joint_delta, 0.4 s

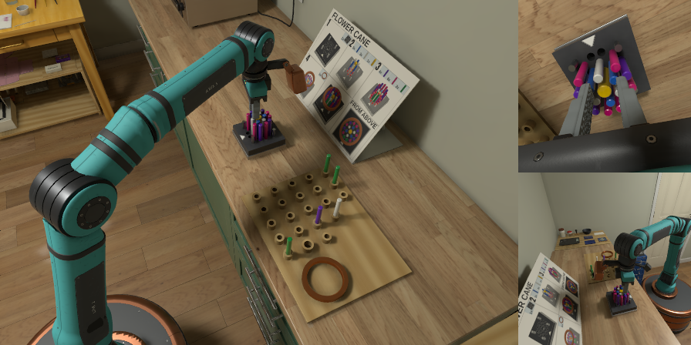R joints -39 14 75 0 91 39, 635 464 127, 0 0 -100, 0 100 0, 28. Camera 444 -363 861, 15 62 -77, 97 -24 0

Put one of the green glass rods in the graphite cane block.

R573509485499505427500
